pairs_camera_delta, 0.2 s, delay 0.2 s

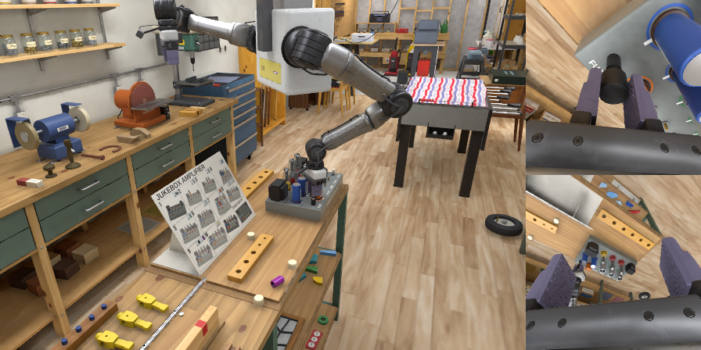R -341 -432 1439, 2 91 41, -36 -37 86, 94. L 201 64 1515, 2 91 40, -36 -37 86, 28. Base. Camera 808, -2 -91 -41

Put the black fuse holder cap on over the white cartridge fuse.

R: position x=+0 y=+0 z=+0 | L: position x=+1 y=+14 z=+5 grip=-28 | base forward=+0 left=+0 turn_left=+0.0
